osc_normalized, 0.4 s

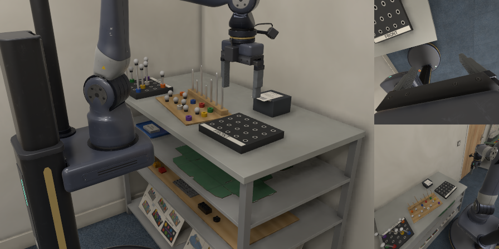R 305 -324 280, 0 0 -100, 0 -100 0, 110. Base. Camera -307 -986 556, 51 77 -39, 83 -56 -2

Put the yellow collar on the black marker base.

[-0.001, -0.002, 0.000, 0.000, 0.000, 0.000, -1.00, 0.042, 0.110, -0.045]
